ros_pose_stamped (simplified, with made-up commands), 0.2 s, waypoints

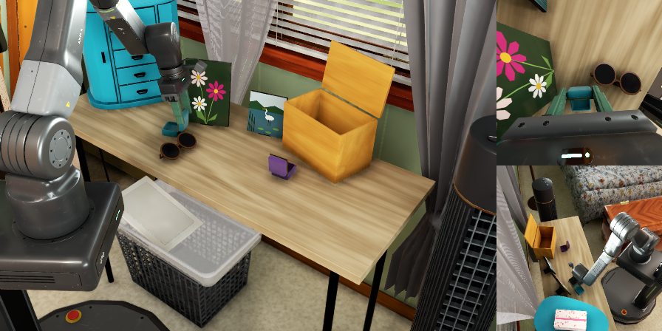R 267 454 65, 16 -3 -99, -21 -98 0, 49. Camera 497 -794 813, -3 80 -59, 100 4 0
pose: {position: {x: 0.2667, y: 0.4537, z: 0.0647}, orientation: {x: 0.991, y: -0.103, z: 0.080, w: 0.008}}
gripper: {position: 0.0490}

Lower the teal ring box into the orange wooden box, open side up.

pose: {position: {x: 0.2674, y: 0.4539, z: 0.0781}, orientation: {x: 0.992, y: -0.098, z: 0.080, w: 0.008}}
gripper: {position: 0.0442}
